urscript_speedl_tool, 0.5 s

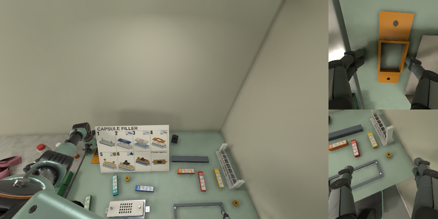R 313 661 71, 22 73 65, 95 0 -32, 126, tips 0 -75 146, 12 74 147, -12 74 147. L -468 806 458, 0 100 0, 100 0 0, 89, tips 0 56 145, 12 -49 146, -12 -50 146. Base. Camera 823, 0 67 74, 100 0 0

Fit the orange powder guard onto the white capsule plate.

speedl(in_tool([0.000, 0.000, 0.000, 0.00, 0.00, 0.00]), a=5) # right
rq_move(0) # right
set_thumb([0.000, 0.000, 0.000]) # right
set_index([0.000, 0.000, 0.000]) # right
set_middle([0.000, 0.000, 0.000]) # right
speedl(in_tool([0.000, 0.000, 0.000, 0.00, 0.00, 0.00]), a=5) # left
rq_move(111) # left
set_thumb([0.000, -0.013, 0.000]) # left
set_index([0.000, 0.014, 0.000]) # left
set_middle([0.000, 0.015, 0.000]) # left
set_base([0.000, 0.000, 0.000])
